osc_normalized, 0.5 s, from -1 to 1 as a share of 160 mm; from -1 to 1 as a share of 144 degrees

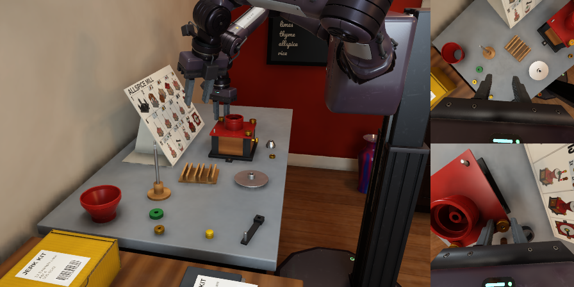R 496 -121 107, 0 -2 -100, 91 -41 1, 33. L 478 296 303, 24 -19 -95, -73 -68 -5, 40. Base. Camera 252 1127 553, 19 -90 -40, -98 -21 -1

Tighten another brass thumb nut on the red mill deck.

[-0.001, 0.001, -0.002, 0.000, 0.000, 0.045, 1.00, 0.000, 0.000, 0.000, 0.000, 0.000, 0.000, 0.27, 0.000, 0.000, 0.000]
